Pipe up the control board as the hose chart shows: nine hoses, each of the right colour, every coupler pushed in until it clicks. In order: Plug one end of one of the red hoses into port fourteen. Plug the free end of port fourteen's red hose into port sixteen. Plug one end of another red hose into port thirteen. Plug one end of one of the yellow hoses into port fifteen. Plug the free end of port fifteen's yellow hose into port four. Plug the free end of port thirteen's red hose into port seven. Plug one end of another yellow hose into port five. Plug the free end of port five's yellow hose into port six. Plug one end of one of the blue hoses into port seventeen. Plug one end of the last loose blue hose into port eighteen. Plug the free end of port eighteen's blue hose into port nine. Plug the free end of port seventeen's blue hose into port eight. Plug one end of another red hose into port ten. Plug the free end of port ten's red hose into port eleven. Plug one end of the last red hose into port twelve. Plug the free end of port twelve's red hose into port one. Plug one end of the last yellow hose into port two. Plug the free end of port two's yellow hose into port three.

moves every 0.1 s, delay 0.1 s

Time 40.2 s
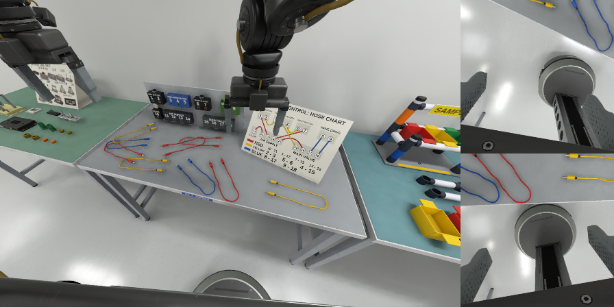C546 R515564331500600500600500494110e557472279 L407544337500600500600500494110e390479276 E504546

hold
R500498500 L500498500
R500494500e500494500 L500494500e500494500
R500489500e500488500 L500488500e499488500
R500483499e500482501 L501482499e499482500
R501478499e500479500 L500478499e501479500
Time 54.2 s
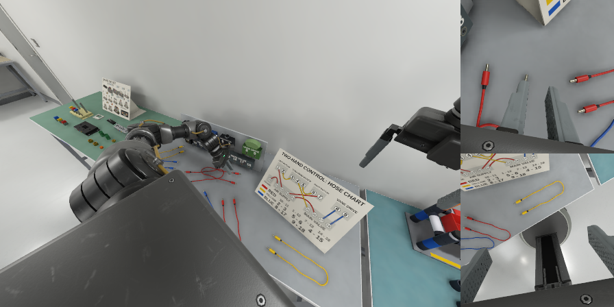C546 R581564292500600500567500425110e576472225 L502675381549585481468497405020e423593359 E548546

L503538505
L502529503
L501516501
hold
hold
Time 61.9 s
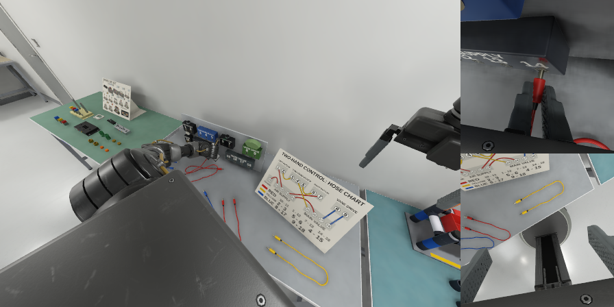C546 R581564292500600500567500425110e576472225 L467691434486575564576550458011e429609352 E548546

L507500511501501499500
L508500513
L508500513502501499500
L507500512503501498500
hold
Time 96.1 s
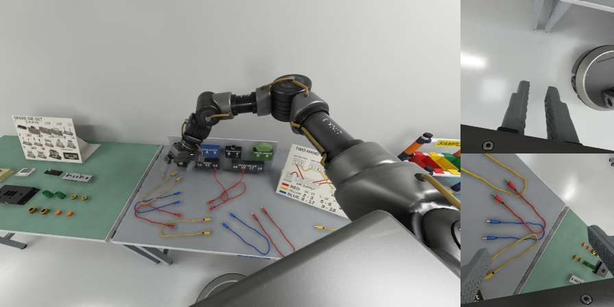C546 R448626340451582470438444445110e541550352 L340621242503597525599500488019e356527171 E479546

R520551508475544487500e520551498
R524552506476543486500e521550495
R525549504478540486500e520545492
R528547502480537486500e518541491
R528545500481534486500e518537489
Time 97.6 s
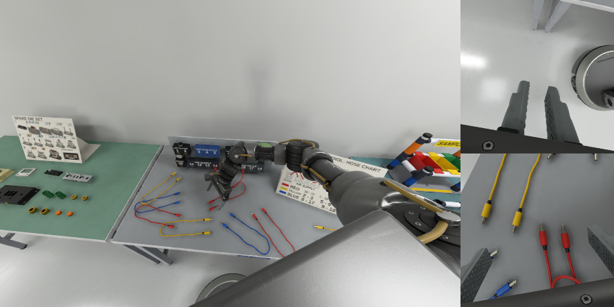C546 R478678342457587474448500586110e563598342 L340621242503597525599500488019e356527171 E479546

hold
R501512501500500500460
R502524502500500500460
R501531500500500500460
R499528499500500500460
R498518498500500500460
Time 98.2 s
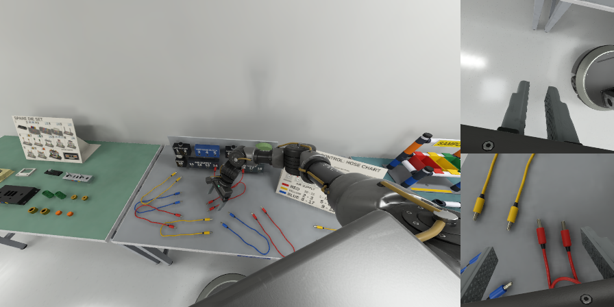C546 R479686342457587474448500586089e561601340 L340621242503597525599500488019e356527171 E479546

R499506499501500500460
R500501500501500500460
hold
hold
hold
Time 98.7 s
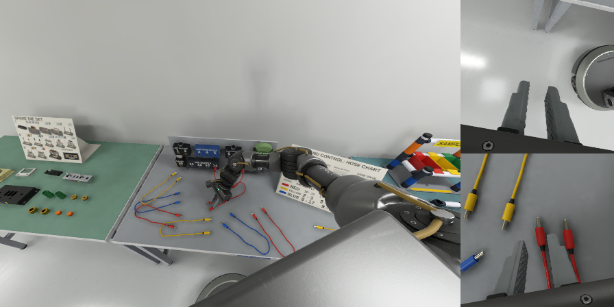C546 R478691342458587474448500585020e559604339 L340621242503597525599500488019e356527172 E479546

hold
R496512498500502501500
R493523497500504501500
R494527497
R496522499
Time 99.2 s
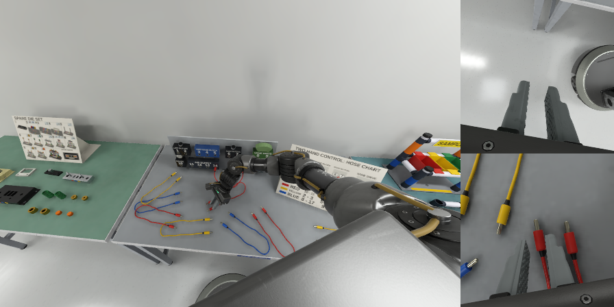C546 R476697341456586475451500587020e557607337 L340621242503597525599500488019e356527172 E479546

R499514500
R500507499
hold
hold
R500500500500500500480
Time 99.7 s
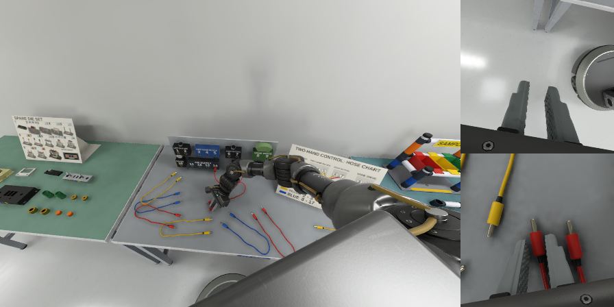C546 R476702341456586476451500587020e554610335 L340621242503597525599500488019e356527171 E479546

hold
hold
hold
hold
hold
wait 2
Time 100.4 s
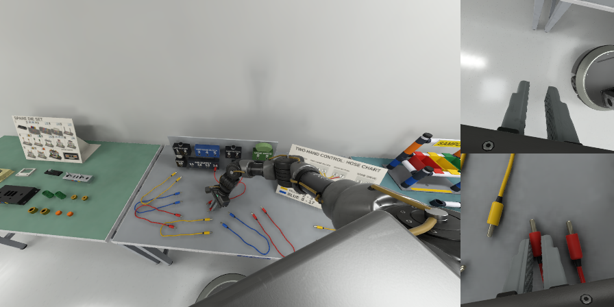C546 R476702341456586476451500587011e554610335 L340621242503597525599500488019e356527171 E479546

R500491501
R501481501
R502471501
R502465500
R503456502499501500500
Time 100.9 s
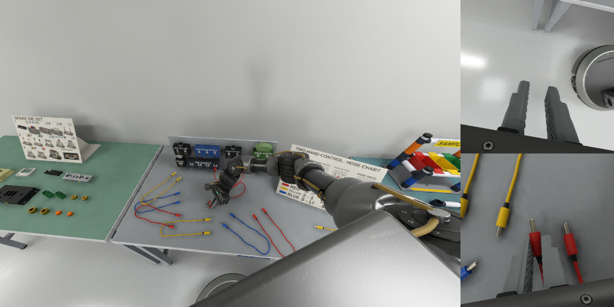C546 R476693341456587476451499587011e557607337 L340621242503597525599500488019e356527171 E479546

R505451502499503501500
R508446504498507503500
R511446504497510504500
R516446507497513505500
R520448509497515506500
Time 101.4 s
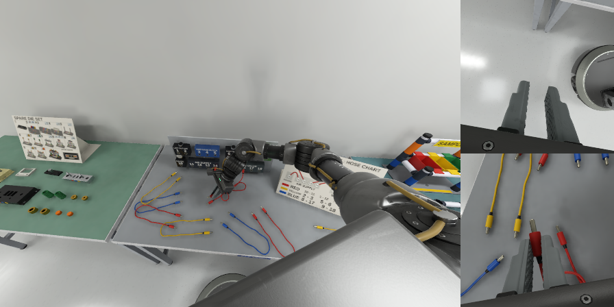C546 R480667343450584480462500592011e571598341 L340621242503597525599500488019e356527171 E479546

R523453510498517507500
R525458511498518507500e548485492
R525461511498518508500
R525461511499518508500
R525462511499518508500
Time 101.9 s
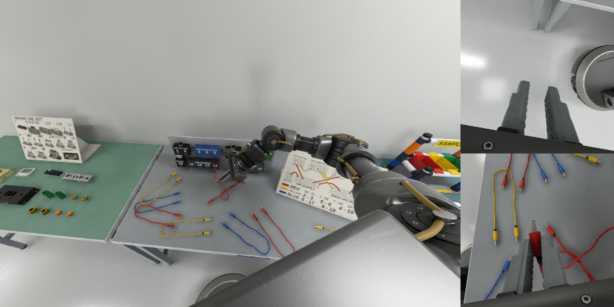C546 R492644349436577495492500600011e594590339 L340621242503597525599500488019e356527171 E479546

R525462511500518508500
R525462511501518508500
R525460511501518507500
R526459512501518507500
R526457512502518507500
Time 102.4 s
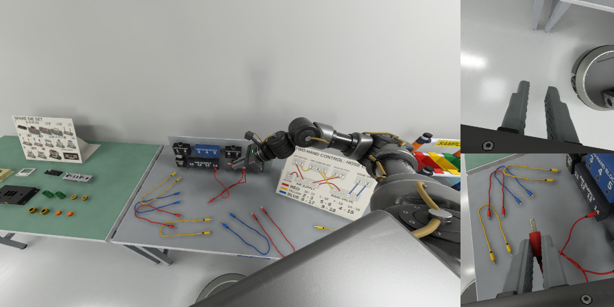C546 R505624355429568518524500597011e613582331 L340621242503597525599500488019e356527171 E479546

R526456512502516506500
R525456511502514506500
R521460510502509504500
R517466508501505502500
R513473506
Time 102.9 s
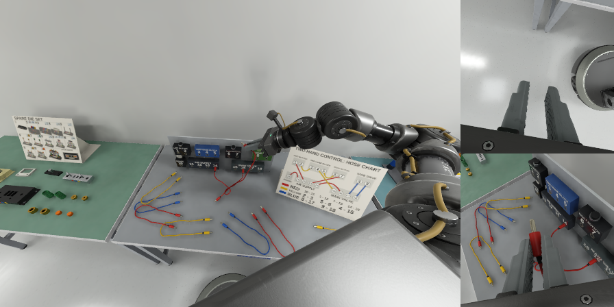C546 R517602360429560537546500589011e626570323 L340621242503597525599500488019e356527172 E479546

R510480505
R506489503
R502496501
hold
hold
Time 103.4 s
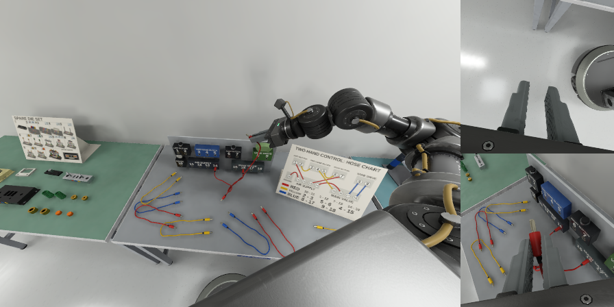C546 R521596362429560538547501588011e629565322 L340621242503597525599500488019e356527171 E479546

hold
R501493499
R502486499e500490501
R506479498
R510475498
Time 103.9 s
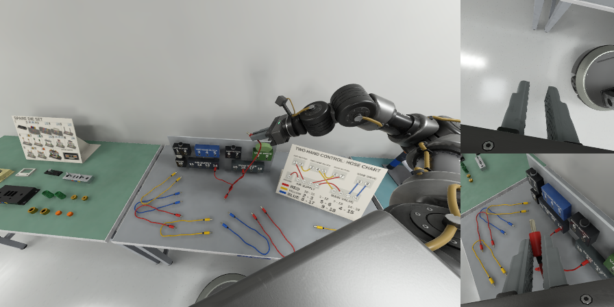C546 R521592362429560538547501588011e629564322 L340621242503597525599500488019e356527171 E479546

R517471496
R524468494
R531466492
R535465491500499501500
R536464491
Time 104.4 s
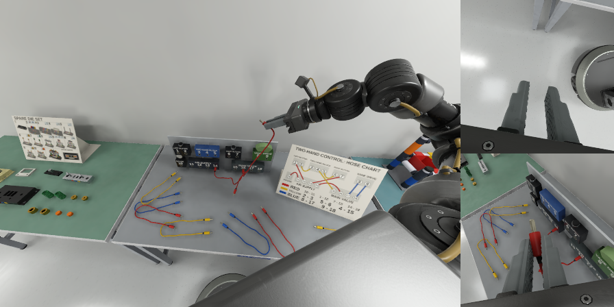C546 R533577359429560538547500588012e636556315 L340621242503597525599500488019e356527171 E479546

R535465492501500501500
R532467493
R529471494
R524475495
R520479496
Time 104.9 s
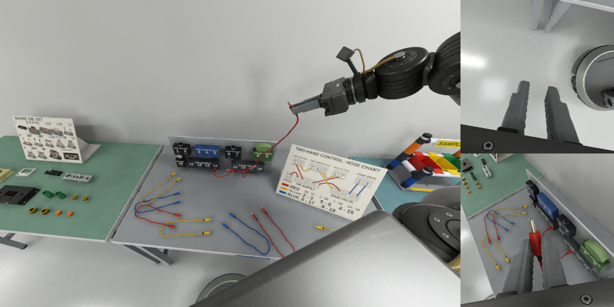C546 R550560355428558538547500588011e645549300 L340621242503597525599500488019e356527172 E479546

R515483496
R511488497500500500500
R505494499
R501498500
hold
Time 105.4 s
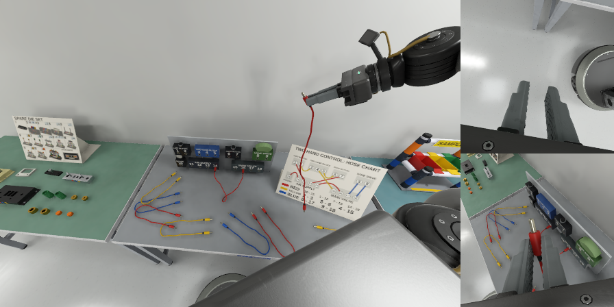C546 R556553354428558538547500588011e646548296 L340621242503597525599500488019e356527172 E479546

hold
hold
hold
hold
hold
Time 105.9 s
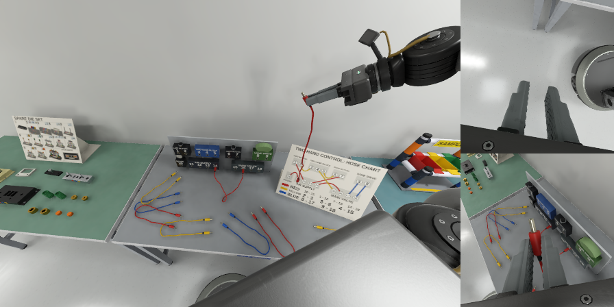C546 R555553354428558538547500588011e646548296 L340621242503597525599500488019e356527172 E479546

hold
hold
hold
hold
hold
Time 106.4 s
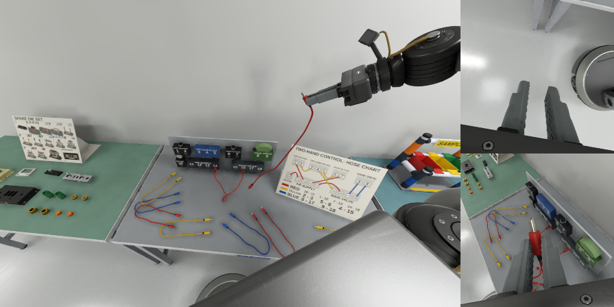C546 R555553354428558538547500588011e646548296 L340621242503597525599500488019e356527171 E479546

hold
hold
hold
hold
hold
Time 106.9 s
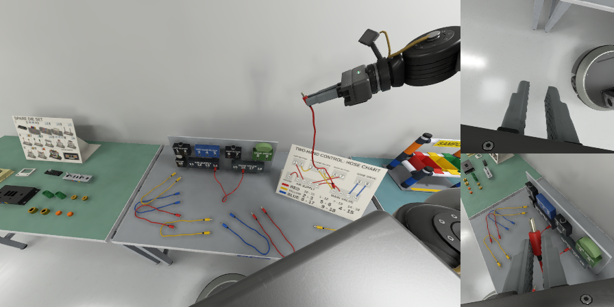C546 R555553354428558538547500588011e646548296 L340621242503597525599500488019e356527171 E479546

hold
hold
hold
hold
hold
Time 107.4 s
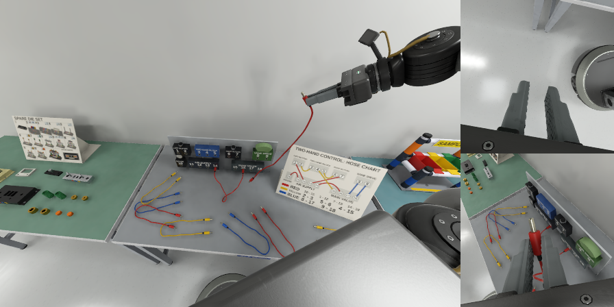C546 R555553354428558538547500588011e646548296 L340621242503597525599500488019e356527171 E479546

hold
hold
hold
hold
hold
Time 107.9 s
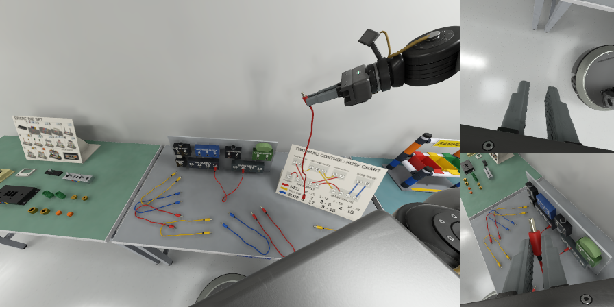C546 R555553354428558538547500588011e646548296 L340621242503597525599500488019e356527171 E479546

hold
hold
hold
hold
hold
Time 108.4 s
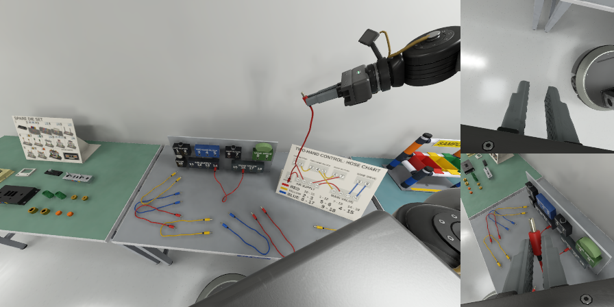C546 R555553354428558538547500588011e646548296 L340621242503597525599500488019e356527171 E479546

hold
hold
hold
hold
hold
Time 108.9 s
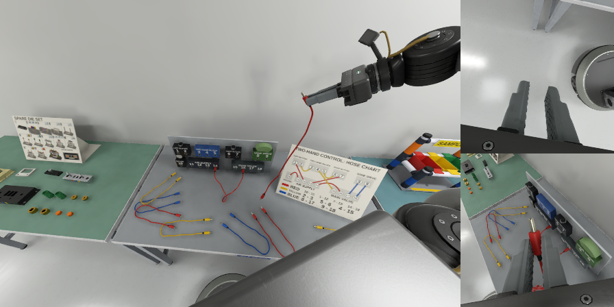C546 R555553354428558538547500588011e646548296 L340621242503597525599500488019e356527171 E479546

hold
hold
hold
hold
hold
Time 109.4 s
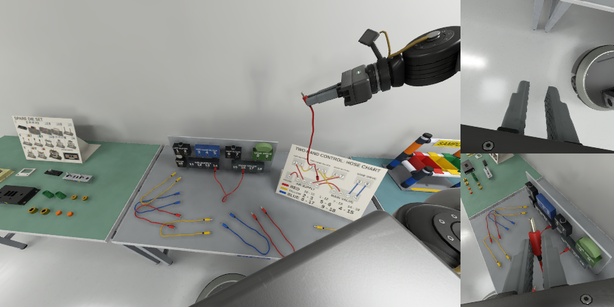C546 R555553354428558538547500588011e646548296 L340621242503597525599500488019e356527171 E479546

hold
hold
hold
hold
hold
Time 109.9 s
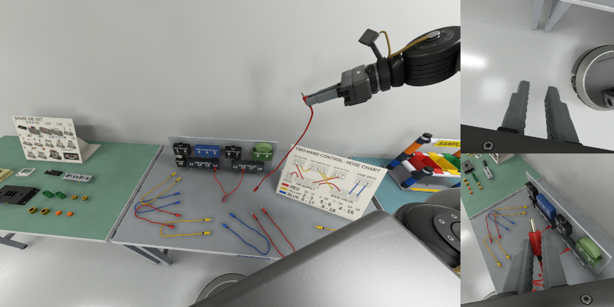C546 R555553354428558538547500588011e646548296 L340621242503597525599500488019e356527171 E479546

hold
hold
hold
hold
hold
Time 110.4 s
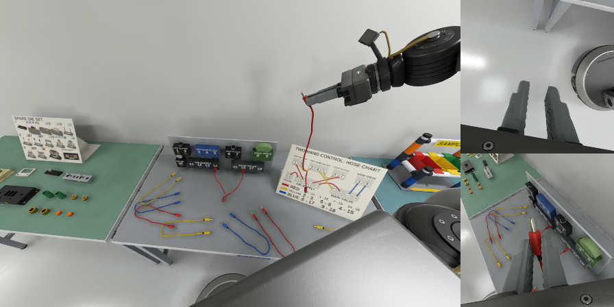C546 R555553354428558538547500588011e646548296 L340621242503597525599500488019e356527171 E479546

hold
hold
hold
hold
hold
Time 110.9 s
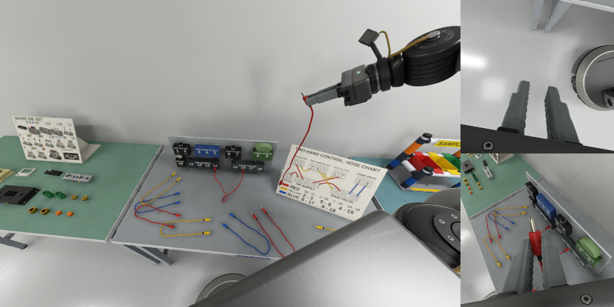C546 R555553354428558538547500588011e646548296 L340621242503597525599500488019e356527171 E479546

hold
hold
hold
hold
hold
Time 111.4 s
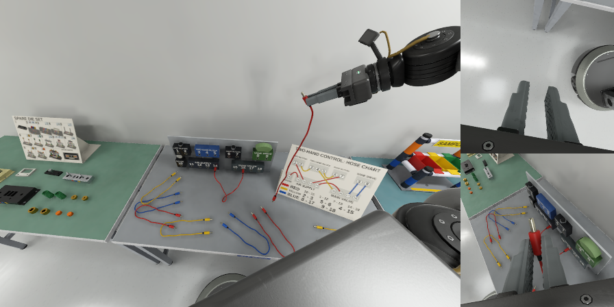C546 R555553354428558538547500588011e646548296 L340621242503597525599500488019e356527171 E479546

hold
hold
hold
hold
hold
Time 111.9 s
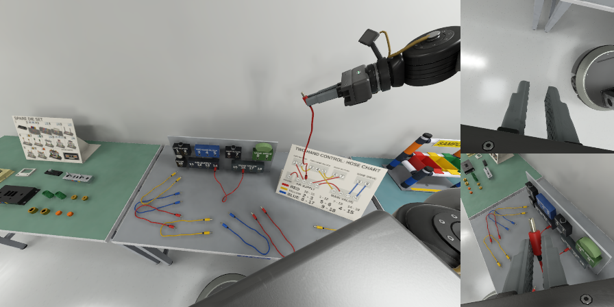C546 R555553354428558538547500588011e646548296 L340621242503597525599500488019e356527171 E479546

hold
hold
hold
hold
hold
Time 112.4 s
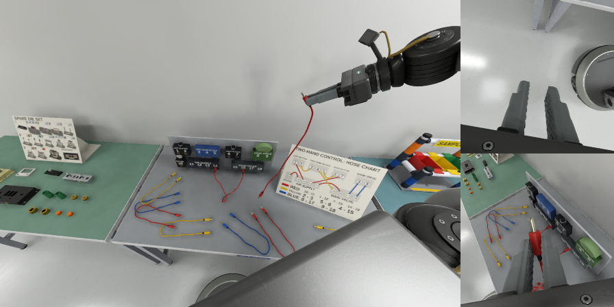C546 R555553354428558538547500588011e646548296 L340621242503597525599500488019e356527171 E479546

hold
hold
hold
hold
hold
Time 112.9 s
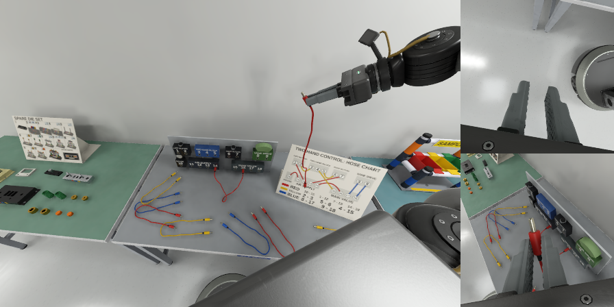C546 R555553354428558538547500588011e646548296 L340621242503597525599500488019e356527171 E479546

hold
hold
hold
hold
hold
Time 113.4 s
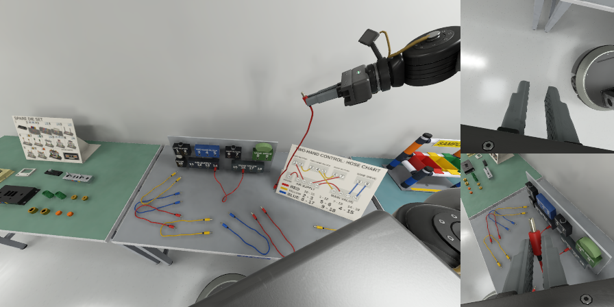C546 R555553354428558538547500588011e646548296 L340621242503597525599500488019e356527171 E479546

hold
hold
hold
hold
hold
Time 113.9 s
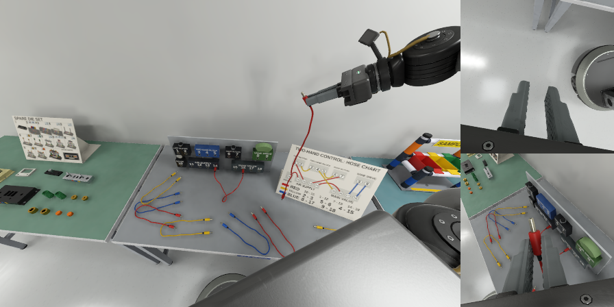C546 R555553354428558538547500588011e646548296 L340621242503597525599500488019e356527171 E479546

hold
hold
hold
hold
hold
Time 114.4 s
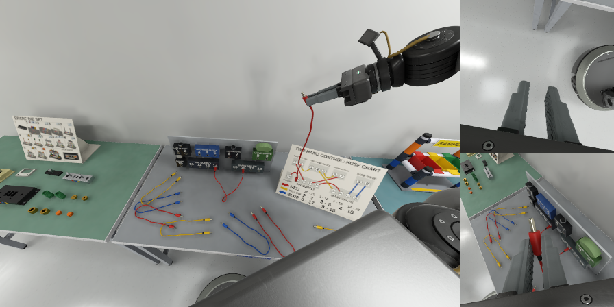C546 R555553354428558538547500588011e646548296 L340621242503597525599500488019e356527171 E479546

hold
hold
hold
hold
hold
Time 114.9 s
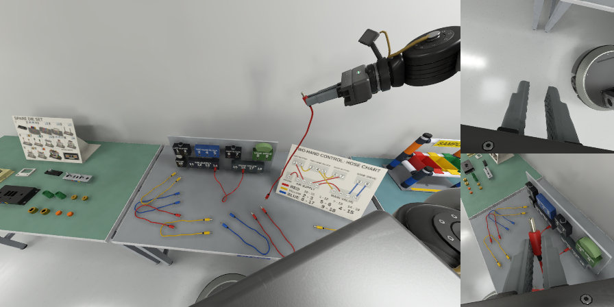C546 R555553354428558538547500588011e646548296 L340621242503597525599500488019e356527171 E479546

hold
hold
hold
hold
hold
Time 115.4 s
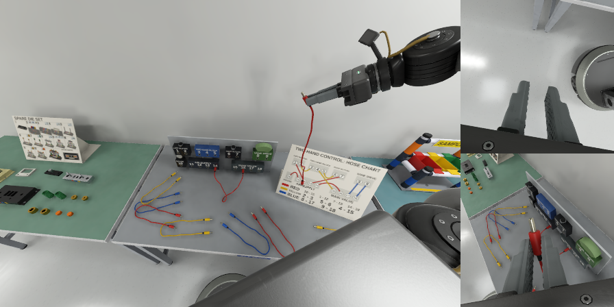C546 R555553354428558538547500588011e646548296 L340621242503597525599500488019e356527171 E479546

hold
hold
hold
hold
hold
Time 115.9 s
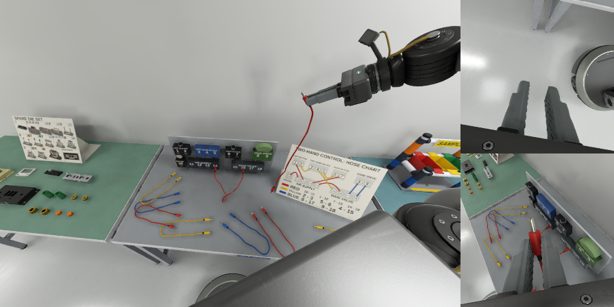C546 R555553354428558538547500588011e646548296 L340621242503597525599500488019e356527171 E479546

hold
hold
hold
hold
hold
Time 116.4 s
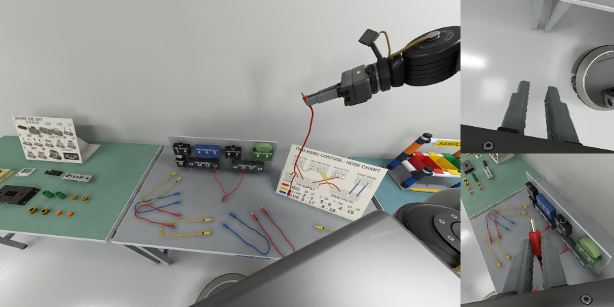C546 R555553354428558538547500588011e646548296 L340621242503597525599500488019e356527171 E479546

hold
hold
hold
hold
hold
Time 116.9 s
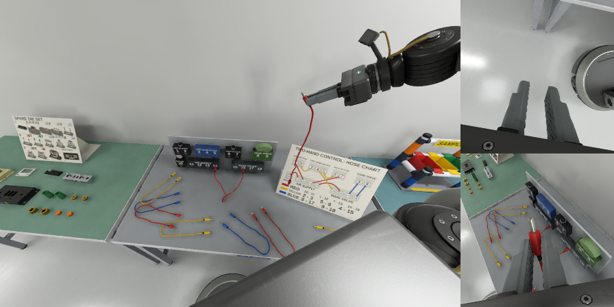C546 R555553354428558538547500588011e646548296 L340621242503597525599500488019e356527171 E479546

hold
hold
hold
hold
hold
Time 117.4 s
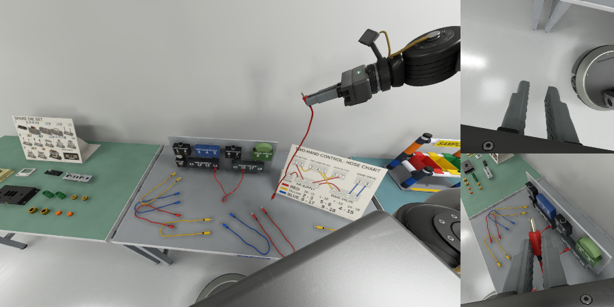C546 R555553354428558538547500588011e646548296 L340621242503597525599500488019e356527171 E479546

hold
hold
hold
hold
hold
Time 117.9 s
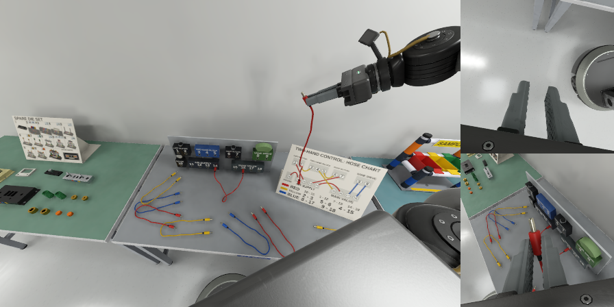C546 R555553354428558538547500588011e646548296 L340621242503597525599500488019e356527171 E479546

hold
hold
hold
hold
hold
